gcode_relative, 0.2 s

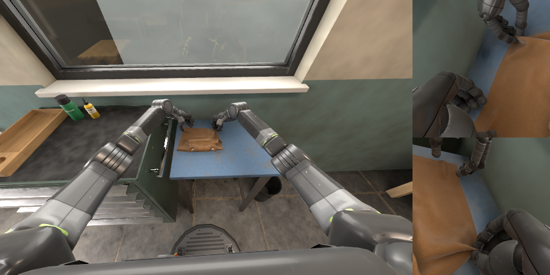R 637 -98 16, 0 0 -100, 77 64 0, 0, tips 18 43 123, 21 58 125, 4 47 125, -13 48 122, -27 50 110. L 646 78 31, 0 0 -100, -69 72 0, 40, tips 15 -20 125, 21 -74 126, 4 -74 125, -12 -75 121, -28 -77 110. Base. Head -3 49. Camera 74 -5 600, 65 -3 -76, -5 -100 0

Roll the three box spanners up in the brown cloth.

T2 G91 G1 X-0.6 Y2.4 Z-12.7 A0.0 B0.0 C0.0 S39.5
